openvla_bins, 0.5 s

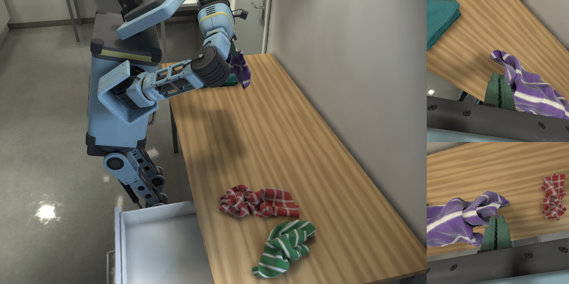R 80 -350 1375, 36 66 66, 21 63 -75, 2. L 18 -522 1576, 36 67 65, 58 39 -72, 2. Base. Camera 1893, 0 -77 -64

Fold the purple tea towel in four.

138 139 104 128 126 127 97 142 119 120 128 128 128 0 128 128 128
